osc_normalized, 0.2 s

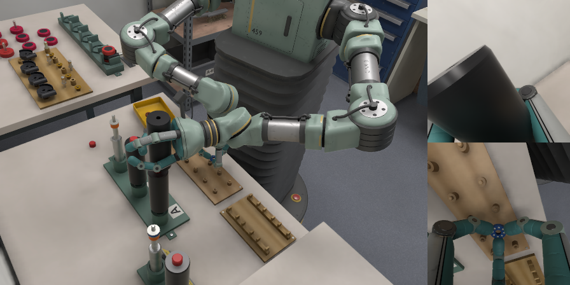R 385 23 50, 0 0 -100, -31 95 0, 17, tips 0 -17 132, 14 9 132, -14 8 132. L 685 10 320, 83 -56 0, -56 -83 0, 28, tips 0 -15 122, 21 -18 149, -22 -10 147. Base. Camera 1047 434 871, -61 -39 -69, -59 81 7

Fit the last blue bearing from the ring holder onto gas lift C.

[0.003, -0.005, 0.182, 0.000, 0.000, -0.056, 0.96, 0.000, 0.000, 0.000, 0.000, 0.000, 0.000, 0.000, 0.000, 0.000, 0.000, 0.000, 0.000, 0.000, 0.000, 0.000, 0.55, 0.000, 0.000, 0.000, 0.000, 0.000, 0.000, 0.000, 0.000, 0.000, 0.000, 0.000, 0.000]
